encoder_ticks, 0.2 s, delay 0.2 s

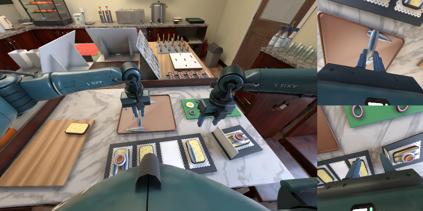R joints 105 58 -112 123 -87 78 60, 374 -227 87, 0 1 -100, 5 -100 -1, 56. L joints 87 25 -92 96 -93 86 76, 455 62 73, 1 -1 -100, -7 100 -1, 19. Torso joints 388. Base. Camera 110 -6 468, 71 -5 -71, -7 -100 0
3248,2708,779,3450,1055,2941,2735,56,3039,2332,1000,3143,987,3028,2909,19,388,0,0,2048

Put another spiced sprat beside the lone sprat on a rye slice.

3219,2742,770,3236,1058,2937,2502,56,3030,2200,1003,3178,980,3035,3075,14,388,0,0,2048
